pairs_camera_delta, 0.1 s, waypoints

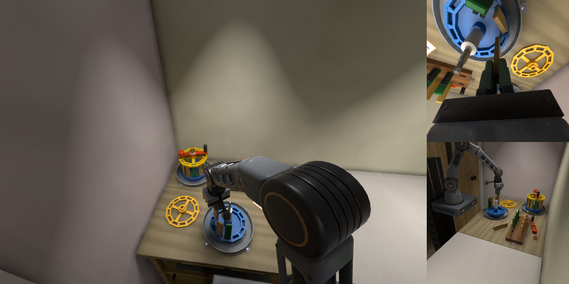R 12 259 636, 1 80 59, -88 28 -38, 8. Base. Camera 769, 0 -81 -59

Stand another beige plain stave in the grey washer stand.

position x=-3 y=+17 z=-10 rotation rx=-0.4 ry=+2.0 rz=+2.0 grip=-8 | base forward=+0 left=+0 turn_left=+0.0
